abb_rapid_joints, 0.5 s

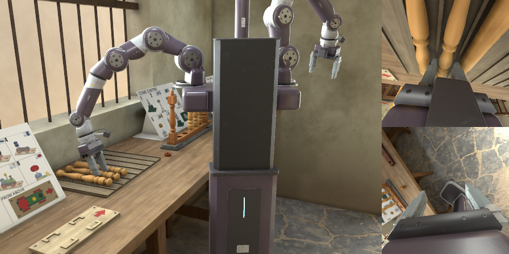R joints 75 -10 11 136 23 41 135, 174 -403 1214, 27 -1 -96, -71 -68 -19, 94. L joints 101 61 43 48 -16 46 -22, -52 552 860, -14 -32 -94, 92 -40 0, 41. Torso joints 865. Base. Camera -1339 220 1378, 97 -2 -26, -3 -100 -1
T_ROB_R: MoveAbsJ [75.5,-10.2,11.3,135.8,23.1,40.7,134.5], vmax, fine, tool0;
T_ROB_R: g_MoveTo 94.0;
T_ROB_L: MoveAbsJ [100.5,60.8,43.3,48.0,-15.7,46.1,-21.5], vmax, fine, tool0;
T_ROB_L: g_MoveTo 41.4;
Set_torso [864.6];
Set_base [0.0,0.0,0.0];

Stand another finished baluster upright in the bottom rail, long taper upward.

T_ROB_R: MoveAbsJ [75.4,-10.3,11.3,135.9,23.1,40.7,134.6], vmax, fine, tool0;
T_ROB_L: MoveAbsJ [100.5,62.9,42.7,46.7,-15.8,45.8,-21.3], vmax, fine, tool0;
T_ROB_L: g_MoveTo 1.5;
Set_base [-0.1,0.0,0.0];
